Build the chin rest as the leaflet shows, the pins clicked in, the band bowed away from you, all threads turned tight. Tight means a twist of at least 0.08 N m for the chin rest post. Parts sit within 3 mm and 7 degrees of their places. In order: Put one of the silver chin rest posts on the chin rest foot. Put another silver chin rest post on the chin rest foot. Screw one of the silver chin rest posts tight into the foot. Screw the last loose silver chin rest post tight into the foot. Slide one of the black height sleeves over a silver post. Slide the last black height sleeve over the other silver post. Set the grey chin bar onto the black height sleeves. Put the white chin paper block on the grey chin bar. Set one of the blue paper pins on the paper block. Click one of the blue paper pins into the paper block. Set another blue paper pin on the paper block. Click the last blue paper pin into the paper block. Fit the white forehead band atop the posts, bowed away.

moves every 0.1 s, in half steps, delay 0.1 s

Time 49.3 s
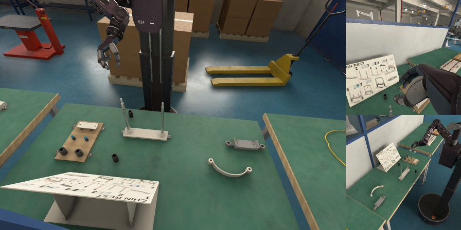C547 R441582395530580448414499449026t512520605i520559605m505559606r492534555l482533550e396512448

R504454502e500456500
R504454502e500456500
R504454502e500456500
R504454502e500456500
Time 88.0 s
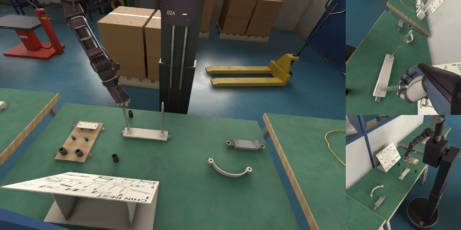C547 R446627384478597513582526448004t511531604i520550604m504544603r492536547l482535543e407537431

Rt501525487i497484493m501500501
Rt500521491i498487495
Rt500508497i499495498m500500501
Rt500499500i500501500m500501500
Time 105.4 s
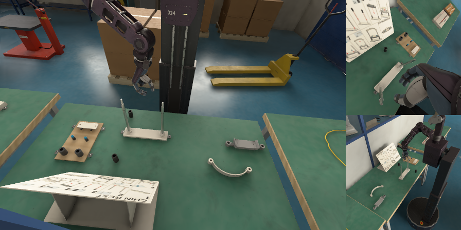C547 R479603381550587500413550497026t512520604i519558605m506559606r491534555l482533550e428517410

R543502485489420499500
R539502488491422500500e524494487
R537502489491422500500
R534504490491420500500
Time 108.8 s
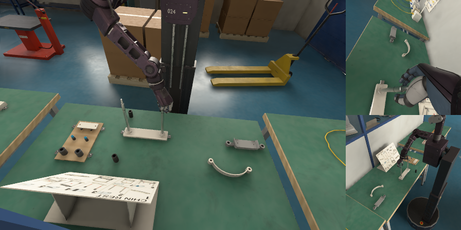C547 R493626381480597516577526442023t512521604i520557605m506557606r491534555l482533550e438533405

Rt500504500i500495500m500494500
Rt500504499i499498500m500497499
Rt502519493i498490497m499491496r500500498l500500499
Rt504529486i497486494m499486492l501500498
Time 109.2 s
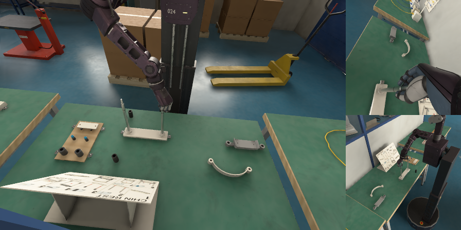C547 R493626381480597516577526442010t513527605i520550606m506551606r491534555l482533550e438533405

Rt503526488i498488495m499487493r500500497
Rt503524489l501500498
Rt502524489r500500498l500500498
Rt502522490i499490496m500488494r500500498l500500498
Rt502520492i499491497r500500498l500500498
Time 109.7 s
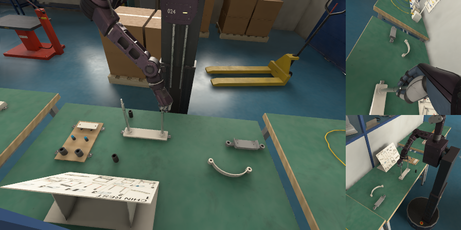C547 R493626381480597515577525442007t513530604i520548605m505551605r492534552l482533547e438533406

Rt501519493i498492497m499489495r500500498
Rt501518493i498493497r500500498l500501498
R504500502500502500500t501517494m499490496r500501498
R503500499502520501500t502516494i499494498m500491496r500501498l500501498
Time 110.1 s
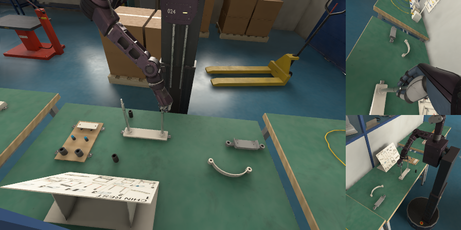C547 R493626381480597515577525442007t512530604i520548605m504550605r492534549l482534545e438533406

R501500498502546501500
R501500498501580503500t502516494m500492496r500501499l500501499
R499500497499606502500
R499500497499622502500
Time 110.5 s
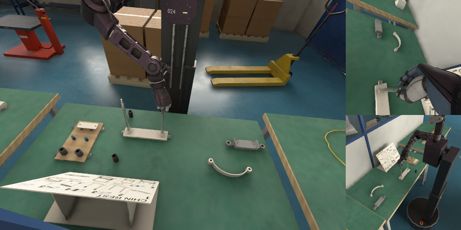C547 R493626381486596523551526418007t512529604i520548605m505550605r492535548l482535543e435538408

R498500499498628499500t502517493m500491496r500501499
R499500502500628500500e529526494
R499500502500626500500e552486472
R499500502502626501500t502518493i498493497e573456455
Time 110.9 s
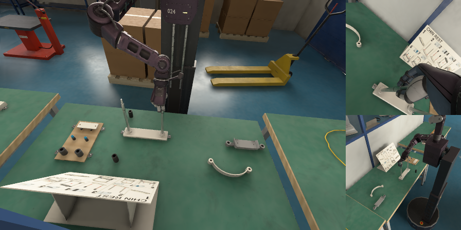C547 R493626381508597525472526408007t512529604i520548605m505551605r492536547l482535543e437548410

R500500504502626501500t502519493m499490496e570458461
R500500504502628501500t502520492i498493497m499490495e566466470
R499500506500628500500t503520492e561470476
R501500507500628500500i498492497m500489495e553476482
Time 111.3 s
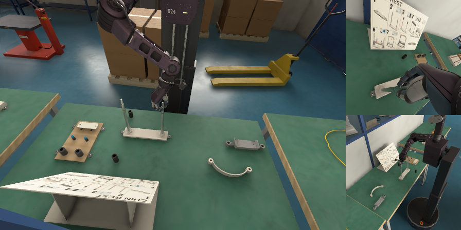C547 R493626380524596511412526460007t512530604i520547605m505551605r492536547l482535543e449541403

R501500507502626501500t503521491e541488489
R503500508502628501500t503523490i498491496m500488494e527500495
R505500507500628500500e513504500
R506500505500626500500t503522490e501512503
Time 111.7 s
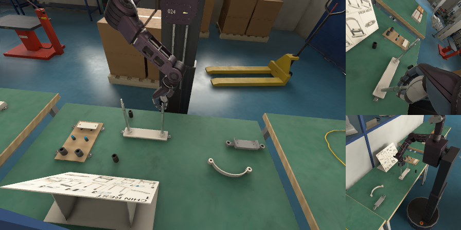C547 R493626381523597489412526541007t512530604i520548605m506551605r492536547l482535543e458538400

R506500505500624500500e488516505
R506500505500626500500
R507500504498626499500t503523489i498490496m499487494
R509500504498626499500t504524489
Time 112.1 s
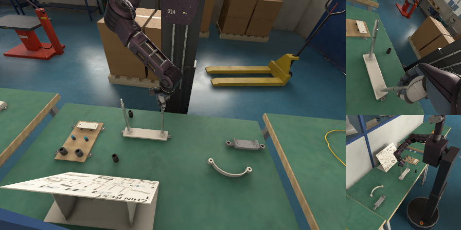C547 R493626381507597476472525593007t512530604i520548605m506551605r492536547l482535543e456541401

R508500502498626499500
R509500500500626500500
R507500499499624502500t503524489
R507500499499626502500
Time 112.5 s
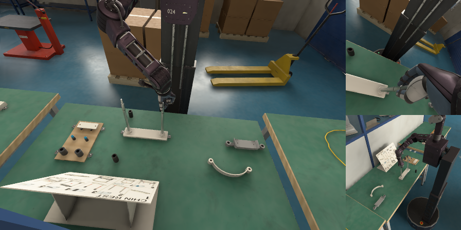C547 R493626381487597478552525582007t513530604i520548605m506551605r492536547l482535543e448543404

R506500496500626500500
R506500496500624500500
R504500495500616500500t503523490i498491497m499489495e476472504
R505500498500580500500
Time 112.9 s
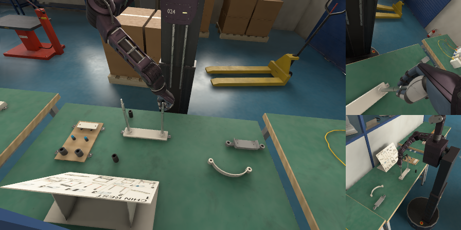C547 R493626381474597496595526517007t513529604i520547605m506550605r492536547l482535543e440540406

Rt503522491
R504500500500510500500t502521491i498492496
Rt502520492i499493497m499490496
Rt502519492i499494497m499491496
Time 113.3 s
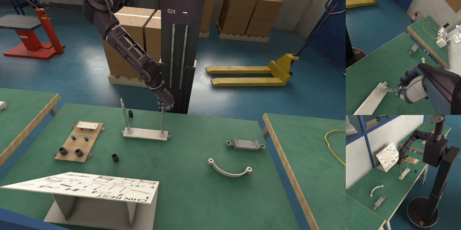C547 R494626381475597502596525491007t512529604i519547605m506550605r492536547l482535543e438537406

Rt503520492
Rt502512496i499496499m500494498
Rt500502500i500499500m500499500
Rt500498500i500502500m500502500
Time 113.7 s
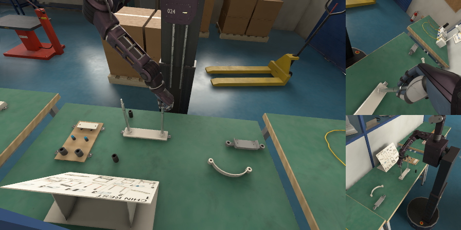C547 R494626381475597502596525491007t512529604i520547605m505550605r492536547l482535543e438537406

Rt500497500i500504500m500504500
Rt500495499i500507500m500507500r500499501l500500501
Rt500495499i500507500m500505500l500500502
Rt500496500i500505501r500498505l500499503
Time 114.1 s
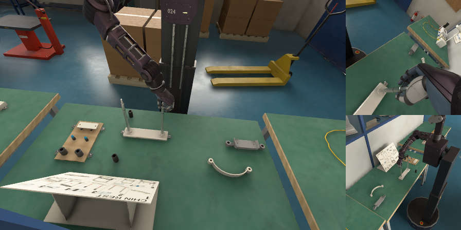C547 R494627381475597502596525491017t512524604i520552605m505555605r492535547l481535543e438537406

Rt501499500r500499504l500499503
hold
Rr500500502l501498503
R502498501499492502500
R503498504499472502500r500500502l501499502
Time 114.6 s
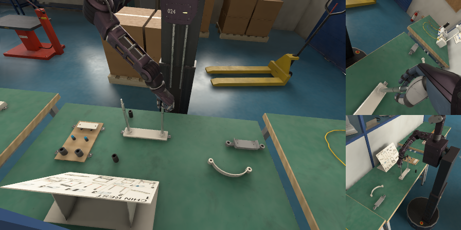C547 R494627381475597502596525491022t513522604i520556606m505556605r492534552l482534547e438537406

R503500504500444500500r500500502l500500502
R502500505500412500500
R500500504500388500500r500500502
R501500507500374500500
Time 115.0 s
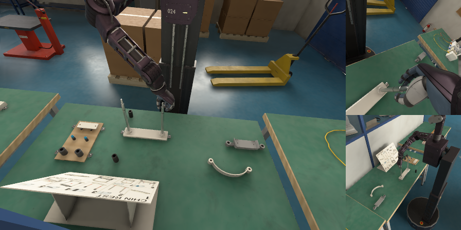C547 R494626381475597494594526524022t513522604i520556606m505556605r492534554l482532550e439540406

R502500505500372500500
R500500504500372500500
R499498502500374500500
R496498503499374502500
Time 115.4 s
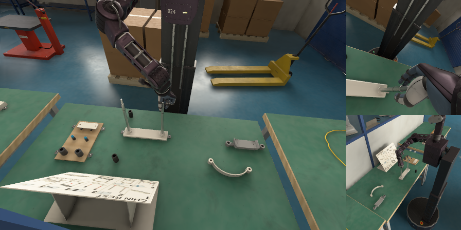C547 R494627381489597477544526586022t513522604i520556606m505556605r492534555l482533550e448543404

R497498501499374502500
R497500501500374500500
R498500499500374500500
R498500499500374500500
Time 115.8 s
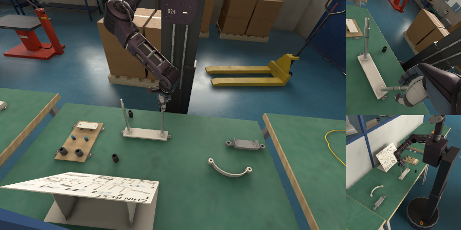C547 R493626381510597476465526590022t513522604i520556606m505556605r492534555l482533550e455542402

R499498497500372500500e515470492
R501498498500374500500
R502498496500374500500
R501500498500376500500
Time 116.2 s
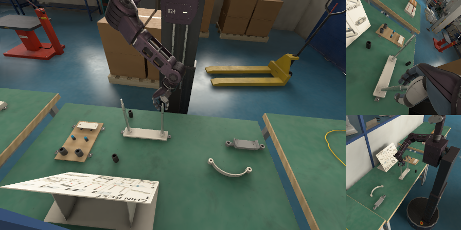C547 R493626381525597492409526532022t513522604i520556606m505556605r492534555l482533550e458537400

R501500498500374500500e478482500
R503500499500374500500e458504508
R505500498500374500500e438526518
R505498498498374499500e437520520
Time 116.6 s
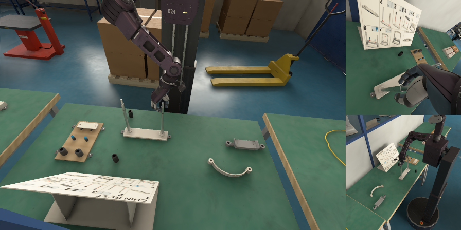C547 R493627381522597513416526453022t513522604i520556606m505556605r492534555l482533550e455534400

R504498497498376499500e442508518
R504498500500374500500e449500517
R506500501500376500500e450504520
R507500504500374500500e455506520
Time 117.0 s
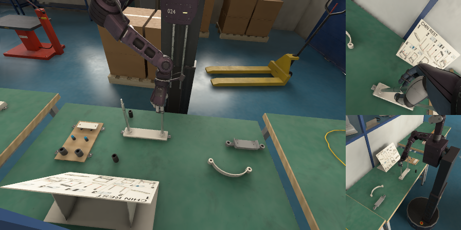C547 R493626380505597526479526406022t513522604i520556606m505556605r492534555l482533550e443537404

R507500504500374500500e466500515
R505498503500372500500e488478501
R505498503498390499500
R504498500498432499500
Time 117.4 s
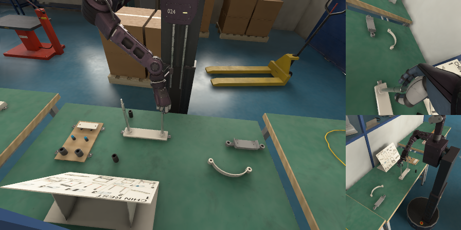C547 R493627381484596521557527422022t513522604i520556606m505556605r492534555l482533550e437536406

hold
hold
hold
hold
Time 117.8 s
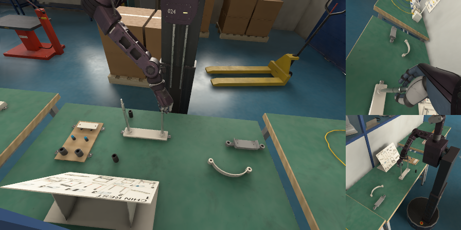C547 R494626380479597515578526442022t513522604i520556606m505556605r492534555l482533550e440532405

hold
hold
R503500504
hold
hold
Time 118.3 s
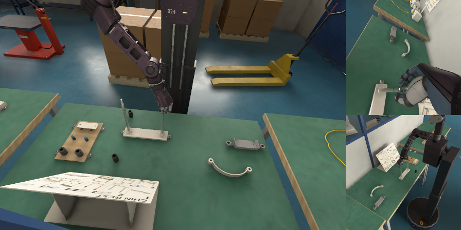C547 R494626381479597515577526442022t513522604i520556606m505556605r492534555l482533550e439532405

hold
Rt500504501i500494500m500495500
hold
Rt500504500i500494499m500495500
Rt500505500i500496500m500495500
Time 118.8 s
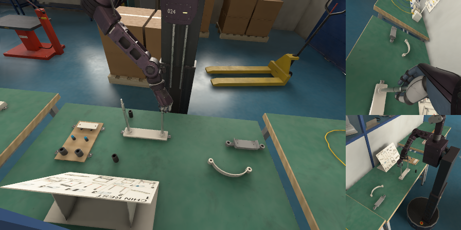C547 R493626381479597515577526442014t513525605i520551606m505552605r492534555l482533550e439532405

Rt500508498i499496499m500497499
Rt502522492i498489496m500491496r500500498l501501498
Rt504534481i496483491m499485491
Ri497483492m499484491r500500497
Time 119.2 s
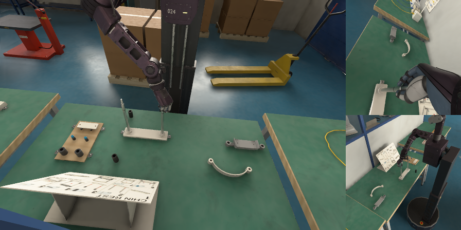C547 R493627381479597515577526442007t513529604i520548605m505550605r492534554l482533549e439532405

Rt504532483m500484491l500500498
Rt504534480i502477490m502484491r500500498l500500498
Rt502533480r500500498l500500498
Rt498530483i501478490m502487492r500500498l500500498
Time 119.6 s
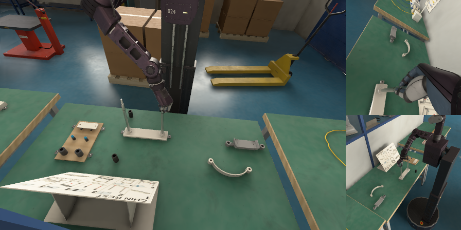C547 R493627381479597515577525442004t518531604i517549605m503547604r492534552l482533547e439532405

Rt494524489i499486494m501491495r500500498
Rt492515494i499492497m502495497r500500498l500500498
R501498498502508501500t498513495m504496498r500500498
R503500499502528501500t498513495i498493497r500501498l500501498e483526512
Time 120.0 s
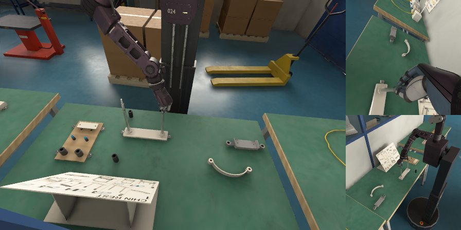C547 R493626381479597515577526442004t517531604i520547605m503548604r492534549l482534545e439532405

R503500499500556500500t498511496i498494498m501495498
R500500500500588500500i498495498m501496498
R500500500500612500500r499501499l500501499
R500500500500624500500t498513495i498494498m501494498
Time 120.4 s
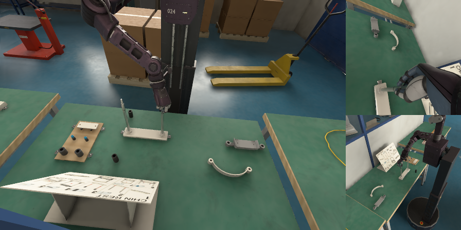C547 R493626381487597523545526415005t517530604i521547605m504549604r492535548l482534543e435539408

R498500499500626500500t499516493i498492497m501492497e517544506
R499500502501626498500t499518492i497491496r500501500e538512485
R499500502501626498500e560474465
R499500502500628500500t499517493i497492497e569458458
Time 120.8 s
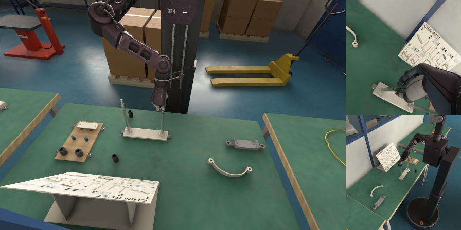C547 R493626381509597524466526410005t517531604i521547605m504550604r491536547l482535542e438547409

R498500504500626500500e568466466
R500500504500626500500t500518492m500491496e561472474
R500500504500626500500e556478481
R500500504502628501500t500517493m500492497e550482484
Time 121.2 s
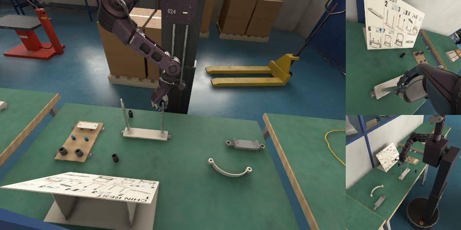C547 R493627381524597509410526465005t517531604i520547605m504549604r492536547l482535542e450540402

R501500507500628500500e536490491
R503500508500628500500e522498495
R504500506500626500500
R504500506500626500500t499515494m501493497
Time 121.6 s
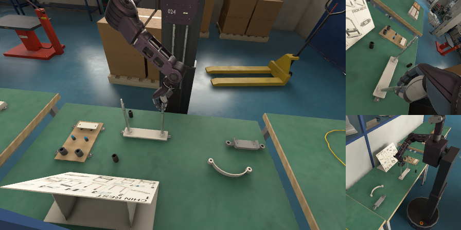C547 R493627381523597488415526546004t518531604i520548605m504549604r492536547l482535542e458538400

R505500507498626499500m501494497
R506500505498626499500t498514494i498492497
R506500505500626500500
R507500504500626500500i498493497
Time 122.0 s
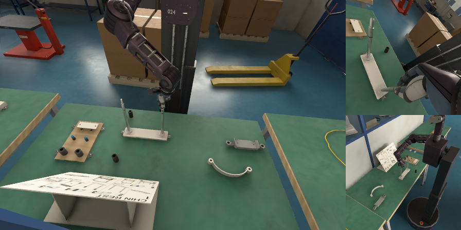C547 R493627381506597475479526594004t518531604i520548605m504549604r492536547l482535542e455542402

R508500502500626500500
R508500502497626501500t499516493i498493497
R506500501499626502500t499518493i498492497m501493497
R507500499500624500500t499519492i498491497m501492497
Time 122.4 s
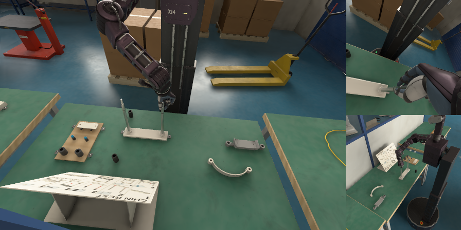C547 R493627381485597479557526578004t518531604i520547605m504548604r492536547l482535542e447544405

R505500498500624500500t499520491
R504500497500620500500t499519492
R503500499500606500500t499517493i498493497m500493497
R504500500500568500500t498515494m500494497
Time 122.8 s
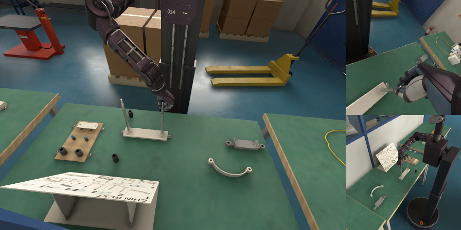C547 R493627381475597497596525511004t518531604i521547605m504548604r492536547l482535542e438542407

Rt498514495i498494498
Rt498513495i498495498m501495498
Rt499514495
Rt499513495i498496498m500496498
Rt499506498i499498499m500498499
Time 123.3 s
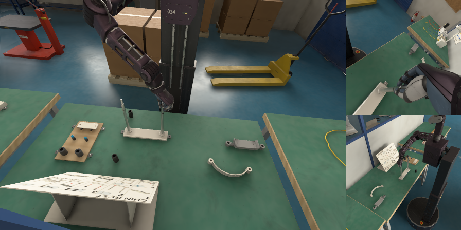C547 R493627381475597502596525492005t518530604i521547605m504548604r492536547l482535542e437539407

Rt500499500i501500500m499500500
Rt500497500i500502500m500503500
Rt500496500i500504500m500505500
R502498501t498494500i500509500m501508500r500499502l500499502
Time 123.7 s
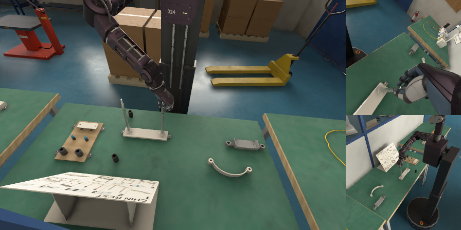C547 R494627381475597502596525492009t518527604i521548605m503550604r492536547l482535542e437540407

Rt496494500i500508500m501505501r500498503
Rt496496500i499505500m501503501r500498505l501498505
Rt497499500r500499504l500499503
Rm501501500r500500503
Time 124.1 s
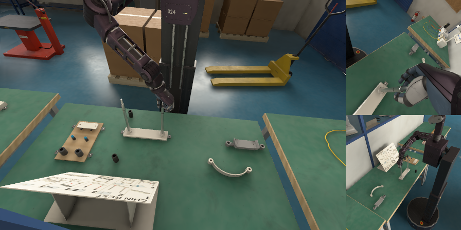C547 R494627381475597502596525492022t514522604i520556605m505556605r492534551l482533546e437539407

Rt499500500r500500503l500500501
R504500502500488500500r500500502l500500501
R503500504500466500500r500500502
R502500505499434502500l500500501
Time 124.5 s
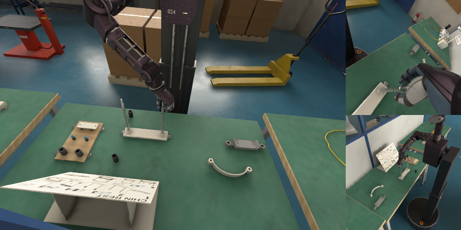C547 R494627381475597501597525497022t513522604i520556605m505557605r492534554l482533548e437540407

R500500504499404502500l501500501
R502500505500384500500l501500501
R502500505500374500500l500500501
R500498504500372500500l500500501
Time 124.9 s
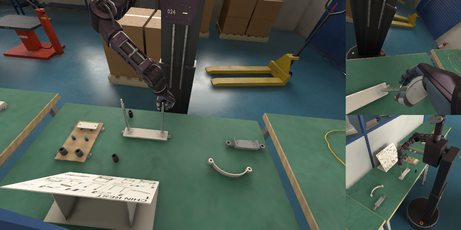C547 R493627381479597485579526556022t513522604i520556605m505557605r492534555l482533549e441543406

R498498504500372500500
R498500504500372500500
R499500502499374502500
R497498501499374502500l500500501
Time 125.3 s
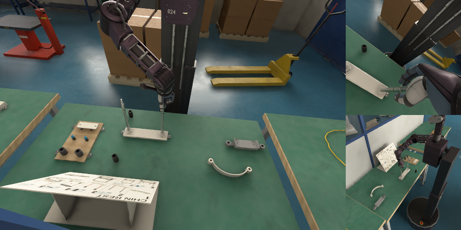C547 R493627381498597474509526596022t513522604i520556605m505557605r492534555l482533549e450545404

R498498499500374500500e538472485
R498500499500372500500e537460484
R498500499500374500500
R498500499500374500500
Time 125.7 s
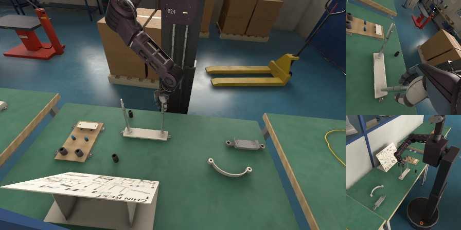C547 R493627381518597481433526570022t513522604i520556605m505557605r492534555l482533550e457540401

R499498497500376500500
R502498496500376500500
R504500497500374500500e487486500
R504500497500374500500e466498506
